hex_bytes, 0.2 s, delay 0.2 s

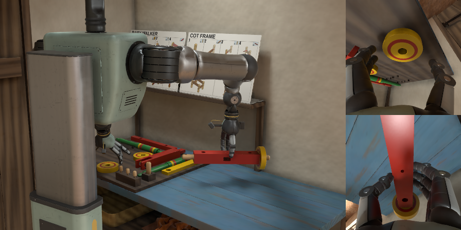R 244 580 1783, -1 100 1, -8 -1 100, 39, tips 0 -30 145, 23 27 146, 0 27 146, -23 27 146. L -307 660 1927, 0 92 40, -100 1 -2, 116, tips 0 68 145, 23 -66 147, 0 -65 147, -23 -103 129. Base. Camera 731, 0 23 97, 100 0 0

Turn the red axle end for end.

8057EB8047E18059C8CE2800800800800800800800800800800800800800800800800800800148800800800800800800800800800800800800800800800
